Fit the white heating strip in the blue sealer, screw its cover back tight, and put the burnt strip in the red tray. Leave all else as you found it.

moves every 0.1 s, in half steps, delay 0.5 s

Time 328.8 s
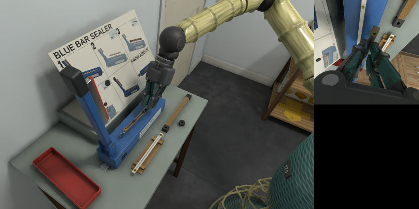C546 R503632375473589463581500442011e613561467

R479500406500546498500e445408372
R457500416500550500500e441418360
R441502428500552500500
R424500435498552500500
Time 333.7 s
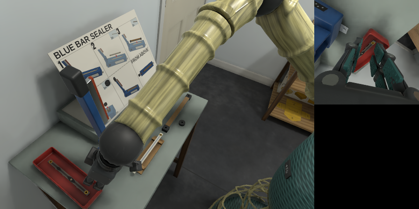C546 R469640311465593508479500402028e564536385

R557510582508444484500e531540586
R553518582512438484500e525540574
R543522572512438486500e518536556
R532524556514440486500e506530532
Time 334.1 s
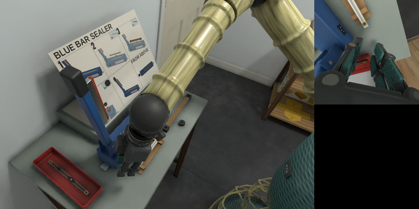C546 R488639321478597495527501404028e571541412

R520520536512454490500e500522516
R508510514506478494500
hold
hold
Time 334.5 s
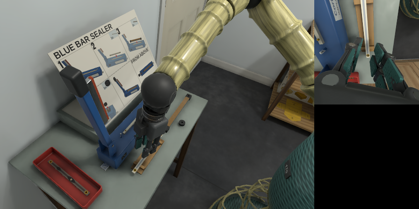C546 R501642340492600494566501425028e578549432

R498520498500502500500
R496540500
R496544500500502500500
R498538500e488518500
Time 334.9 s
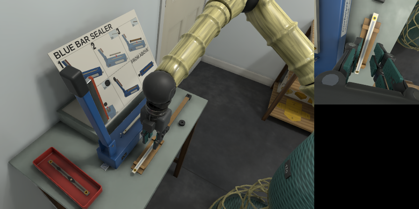C546 R506645348500600499586500450028e579554437

R500532498e488518500
R500526500e492514500
R500516500e496508500
Re500502500
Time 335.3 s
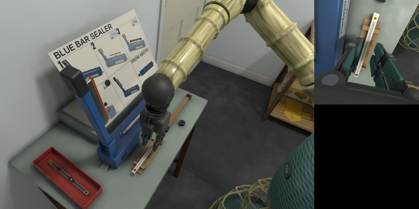C546 R506650348500600500586500449028e578555437

hold
hold
R500498500500500500472
hold
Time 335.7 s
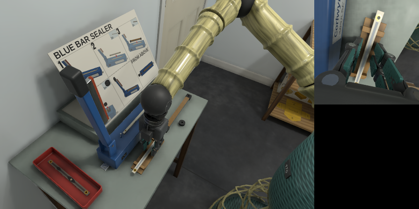C546 R505657348500600500586500449028e575559436

hold
hold
R500496500
R500472500
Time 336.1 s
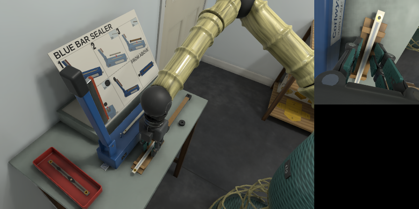C546 R505658348500600500586500449028e575559436

R500444500e516476502
R498416504e524468504
R496406516e530466506
R484422546e534478520
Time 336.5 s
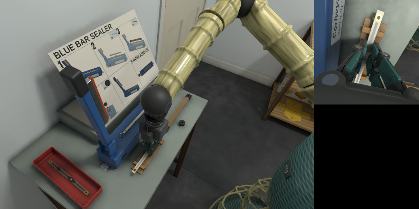C546 R505658348500600500586500449011e575559436

R473450576e534498534
R465478596e532514542
R463496600502500500500e526520538
R469512586e518522532
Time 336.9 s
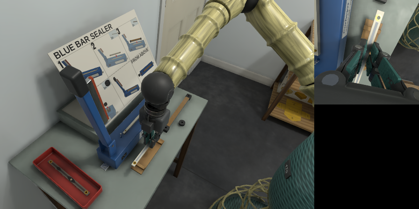C546 R505644349500600500586500449011e579554437

R477524566
R486534538
R494534512
R500520500
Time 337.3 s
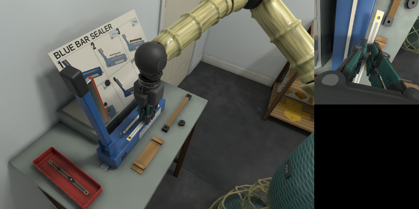C546 R499634367500600499586499449011e586553444

hold
hold
hold
R498506498
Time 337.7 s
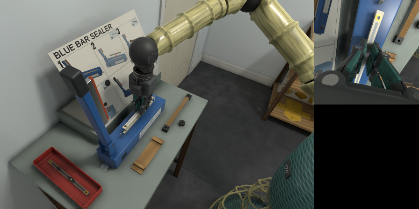C546 R495640379500600500586500449011e589558449

R498510498500498500500
R500514498
R500514500e498512504
R500510500
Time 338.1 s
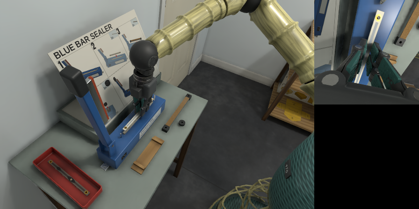C546 R495641379500600500586500449011e589558449

hold
hold
R500504500500500500529
hold
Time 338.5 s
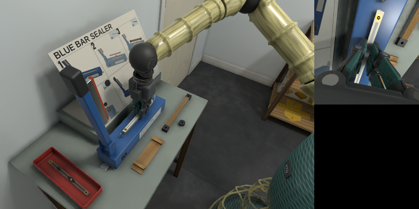C546 R495644379500600500586500450011e588559449

R500502498
hold
R502494498
R502474500
R508454506
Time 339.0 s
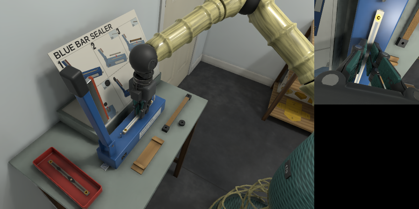C546 R495644379500600500586500449013e588560450

R534456520e538484522
R564472536e562492544
R580488551e576496553
R584498553e582502555
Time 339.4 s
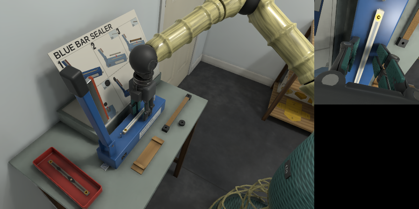C546 R495644379500600500586500449040e588560450

R586500551e584506553
R588500553e588508551
R590500555e592512549
R586506553e590518545
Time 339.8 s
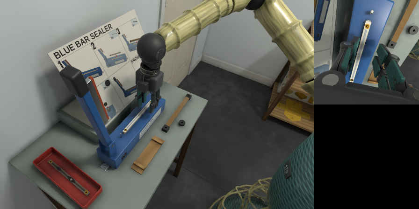C546 R502636383500600500586500449040e596556454

R572524545e574526539
R558544534e552532530
R534552520e526528520
R512548506e500520508
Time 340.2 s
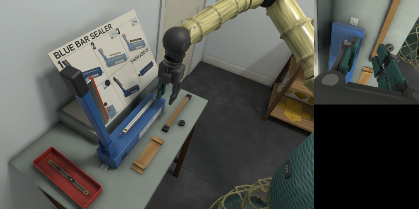C546 R521636394499600500586501449040e616557466

R502528500
hold
R502498500500502500500
hold
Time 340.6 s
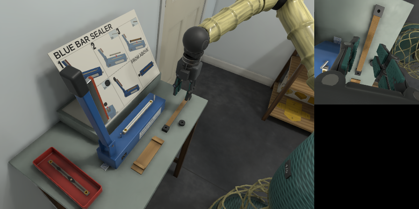C546 R538641404499600500586500449040e632563475

R498500498
R498502498
R498520498
R500538500
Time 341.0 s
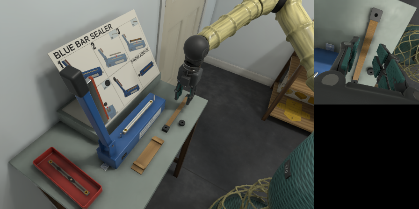C546 R539648405500600500586500449040e633566476

R500542500500498500500
R500538500e490518504
R500532500e494518506
R500526502e496514504
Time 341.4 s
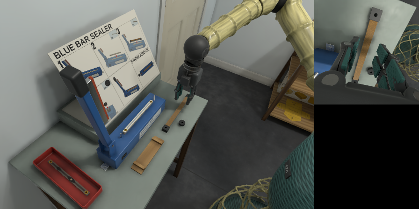C546 R539648405500600500586500449040e633566476

R500516500
hold
hold
hold
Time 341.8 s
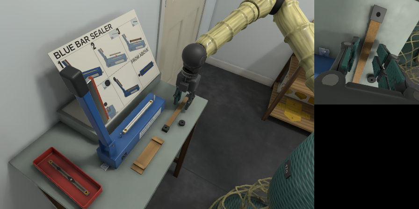C546 R539656405500600500586500449040e630569477

R500500500500500500460
hold
hold
hold
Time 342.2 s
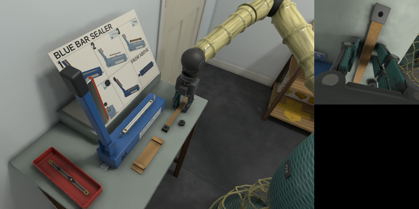C546 R539660405500600500586500449040e629570477

R500494500
R500474500
R500450498
R500424498e518472494
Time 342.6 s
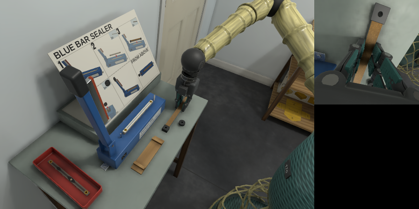C546 R539660405500600500586500449018e629570477

R498408498e518470492
R488406492e504466486
R472412484e484460478
R446440470e450464468
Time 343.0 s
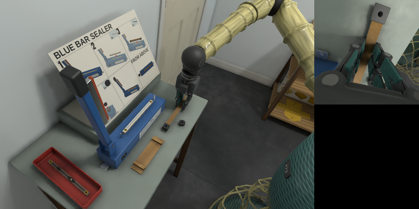C546 R539656406500600500586500449018e630569477

R422470457e422472459
R412492451e410480453
R410498451e412486453
R410500451e412492451
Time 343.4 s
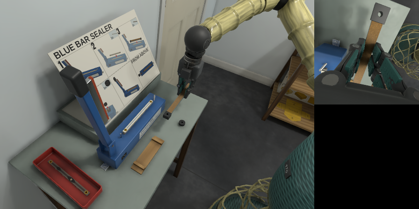C546 R537637405500600500586500449018e633562475

R412502453e418496451
R420506457e426500453
R430510459e436504458
R456518474e456510474
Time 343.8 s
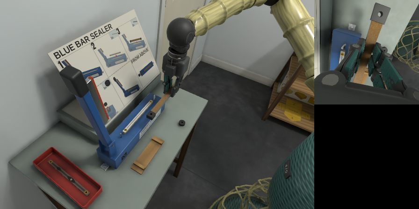C546 R520631395501600500586499449018e618556467

R480526490e480512492
R496518500e496508502
hold
hold
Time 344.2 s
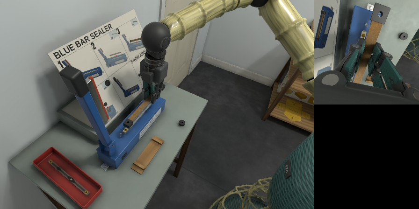C546 R502631386501600500586499449018e600555456

R500504498
R502510500
R502512500
R500512500
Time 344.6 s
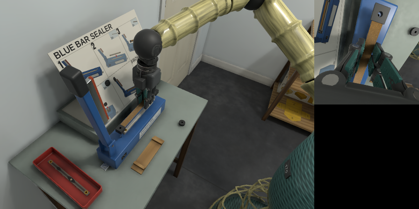C546 R498635384500600500586500449018e594556452

R500512498
R500514498
R500518500
R500522500
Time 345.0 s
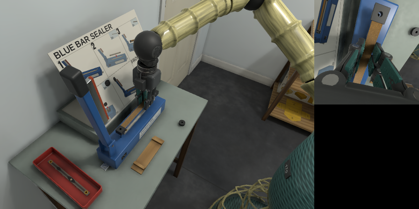C546 R498637384500600500586500449018e593557452

R500524500e494514504
R500520500e496512504
R500512500e498506502
Re500504502
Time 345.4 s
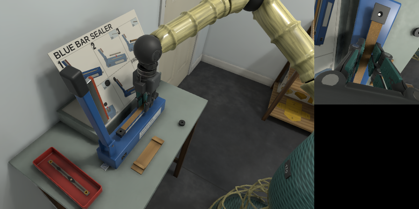C546 R498640383500600500586500449018e593558452

hold
hold
R500502500500502500525
hold
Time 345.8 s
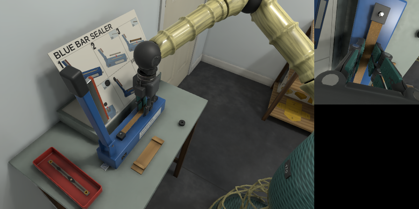C546 R498645384500600500586500449018e592560453

hold
hold
R502484498500496500500
R504460498500488500500
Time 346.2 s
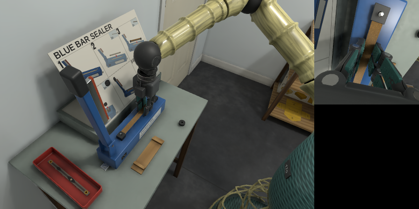C546 R498645384500600500586500449018e592560453

R526452498500470500500e522488510
R562464494502446502500e542498530
R590480495500432502500e558504542
R600492493500432500500e558510542
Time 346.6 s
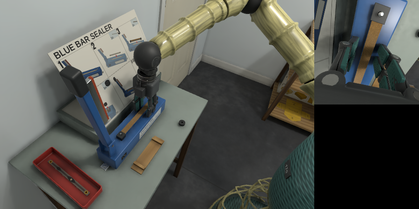C546 R498645384500600500586500449043e592560453

R604500491500432498500e558516542
R604506491500430498500e556518540
R592522495500428498500e546528538
R568548497500426498500e526540532
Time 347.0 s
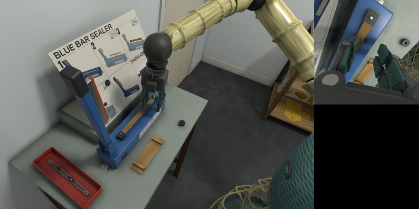C546 R507636383499600500597501477043e597558456

R538562498500436498500e506544522
R514560498500454498500e492536512
R504542498500472498500e490524506
R500518498
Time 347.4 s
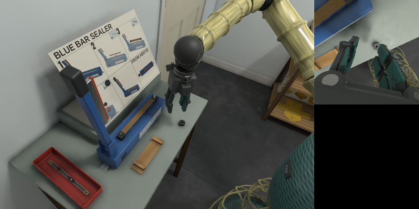C546 R530637381499600500595501530043e611561466

R500504498500498500500
hold
R500498500
R500498498
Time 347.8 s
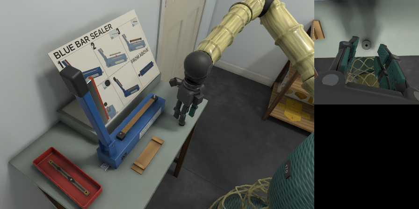C546 R537649381500600500574500567043e613569471

hold
R500498498
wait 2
R500500500
hold
